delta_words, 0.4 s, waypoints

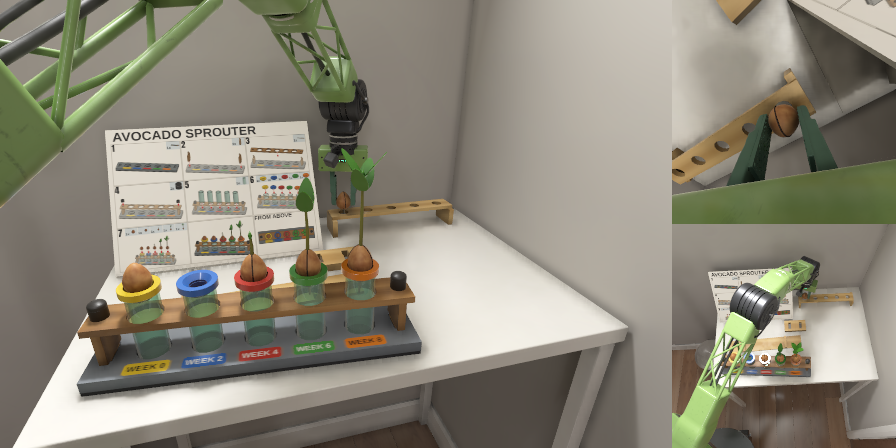R 15 331 881, 0 100 0, -100 0 10, 34. Base. Camera 402, 0 40 92, 100 1 0

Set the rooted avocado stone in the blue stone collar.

R left 7 up 104 near 15 tipaway 0 close 11 B500500500
